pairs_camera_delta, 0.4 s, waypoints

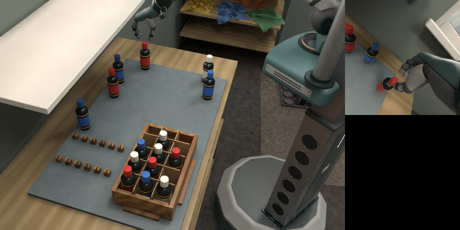R -115 -322 1381, -3 73 68, -94 -25 22, 32, tips 15 24 124, 21 70 126, 4 70 126. Base. Camera 1690, 4 -73 -69

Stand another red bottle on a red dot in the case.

position x=-1 y=+7 z=+7 rotation rx=+0.2 ry=+0.0 rz=+0.1 grip=-7 thumb thumb_x=+0 thumb_y=+6 thumb_z=+0 index index_x=+0 index_y=-6 index_z=+0 middle middle_x=+0 middle_y=-6 middle_z=+0 | base forward=+0 left=+0 turn_left=+0.0
